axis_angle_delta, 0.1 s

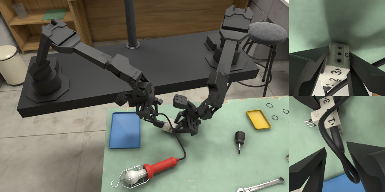R 411 -6 81, 16 29 -94, 94 -35 5, 30. L 441 67 20, -12 -65 -75, 95 -29 10, 24. Camera 933 -122 760, -68 10 -72, 19 98 -4

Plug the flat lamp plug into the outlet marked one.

right position: -1.0 -1.9 3.4; rotation: 0.48 -0.31 -0.82 0.4
left position: -0.5 0.2 -0.1; rotation: 0.68 -0.04 0.73 7.0; gripper: 2.0
